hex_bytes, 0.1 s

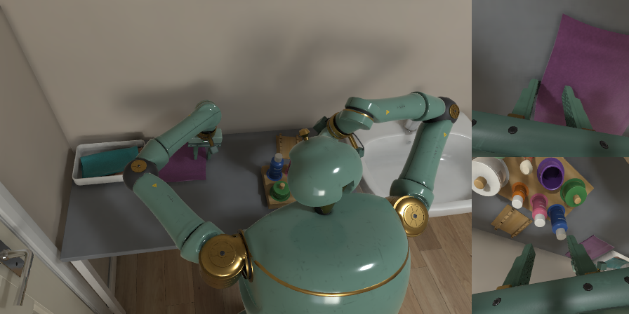R 266 775 656, -34 91 23, -56 0 -83, 48. L -62 974 764, -9 100 -1, -99 -9 -13, 37. Base. Camera 996, 5 79 62, 100 -6 0

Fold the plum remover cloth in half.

8008008008008008008FA8027F98148077F97FEAA8800800800
